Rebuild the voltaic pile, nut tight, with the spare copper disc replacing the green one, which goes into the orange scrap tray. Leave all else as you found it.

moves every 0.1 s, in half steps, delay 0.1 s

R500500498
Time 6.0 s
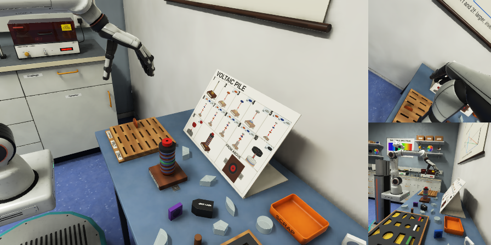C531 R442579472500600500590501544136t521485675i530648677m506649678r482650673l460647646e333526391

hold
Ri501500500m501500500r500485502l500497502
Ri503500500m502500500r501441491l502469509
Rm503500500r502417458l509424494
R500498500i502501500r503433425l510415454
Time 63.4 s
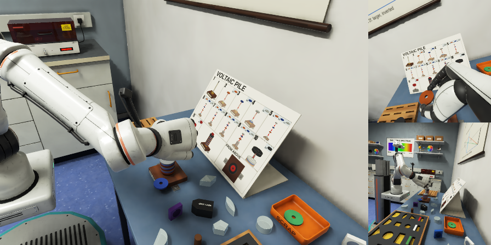C531 R486601401481557580597500524027t522533676i521597678m509564589r485561580l469560572e380534383

R491508473500498502500
R495514488
R498520498
R498522500
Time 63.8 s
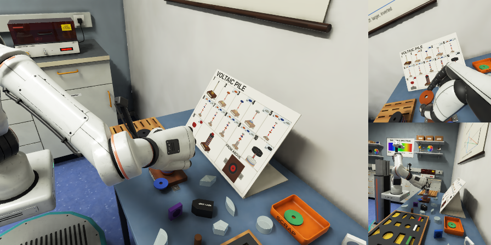C531 R485604397480557579597500525027t522533676i521597678m509564589r485561580l469560572e382535381

R498524500
R498524500
R498526500
R498528500
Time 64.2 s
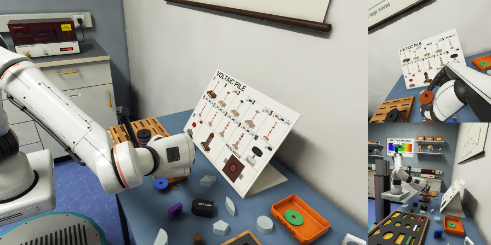C531 R485610397479557580597500525026t523533676i521597678m509564589r485561580l469560572e383536380

R498538500
R498544502
R496544502
R496538500
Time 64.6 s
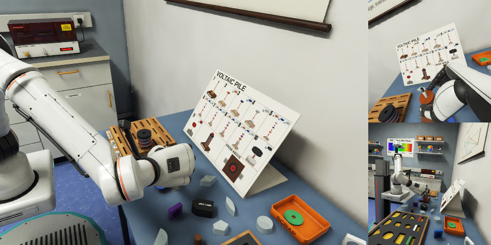C531 R485619397479557580597501525026t522533676i521598678m509564589r485561580l469560572e387538378

R498524500
hold
Rt499510499i501489498
hold
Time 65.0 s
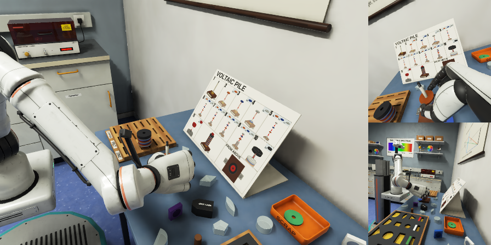C531 R485622397479557580597500525026t523533676i521597678m509564589r485561580l469560572e388539378

R496500502t499509499i501490498
Rt501504499i501495499
R498502502t501500500i501500500
Rt501499500i500501500
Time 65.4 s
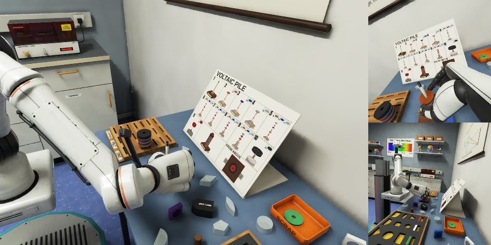C531 R485623397480557580597500525027t522533677i522599679m509564589r485561580l469560572e388539378

Rt500498500i500501500
Rt500498500i500502500
Rt500496500i500503500
R499490492t499491500i500511500m500498507r501497504l501497504
R502476482t499493500i500508500m500497510r500497509l500498504
